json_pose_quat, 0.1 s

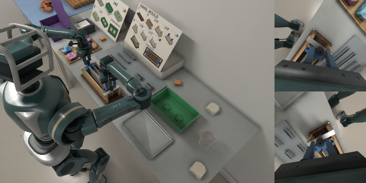R 400 -53 123, 1 0 -100, -89 45 -1, 35. L 450 224 124, 0 0 -100, 96 28 0, 35. Base. Camera -71 -669 1087, 46 39 -80, 66 -75 1
{"right": {"position": [0.400, -0.053, 0.123], "rotation": [0.002, -0.524, 0.852, -0.002], "gripper": 0.035}, "left": {"position": [0.450, 0.224, 0.124], "rotation": [0.000, 0.601, 0.799, 0.000], "gripper": 0.035}, "base": [0.000, 0.000, 0.000]}

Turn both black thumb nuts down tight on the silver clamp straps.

{"right": {"gripper": 0.000}, "left": {"position": [0.451, 0.224, 0.124], "gripper": 0.000}}
